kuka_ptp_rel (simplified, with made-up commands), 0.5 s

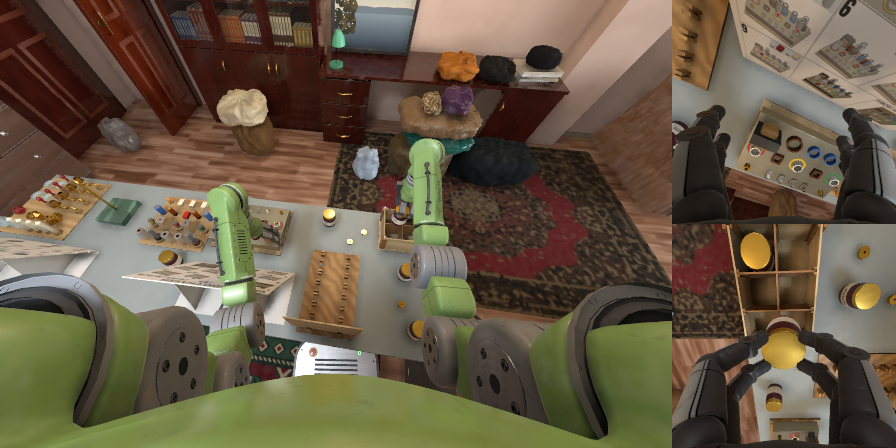R joints 4 12 47 46 51 -135 -128, 581 -235 206, -1 1 -100, -99 10 1, 31, tips 19 -24 146, 18 23 146, -18 22 145, -18 -23 146. L joints 13 -10 38 85 120 148 35, 451 283 167, 0 0 -100, -32 95 0, 126, tips 18 74 147, 18 -74 147, -18 -74 147, -18 74 147. Torso joints 840. Base. Camera 103 1 876, 52 1 -85, 2 -100 0

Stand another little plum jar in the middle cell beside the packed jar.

R: PTP_REL {A1 5.49, A2 13.24, A3 -13.70, A4 -4.54, A5 -5.49, A6 8.50, A7 -11.00}
R: GRIP(16.2)
L: PTP_REL {A1 0.07, A2 -0.98, A3 1.96, A4 -0.92, A5 -0.01, A6 0.04, A7 -0.09}
SET_torso({t1 -2.6})
